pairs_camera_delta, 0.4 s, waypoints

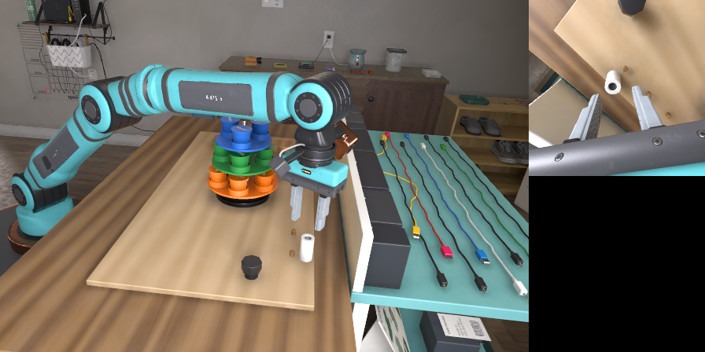R 81 79 715, -4 89 46, -80 -30 51, 42. Camera 492, 4 -89 -45

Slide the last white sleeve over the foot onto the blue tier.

position x=+2 y=+35 z=+12 rotation rx=-0.1 ry=-0.3 rz=-0.2
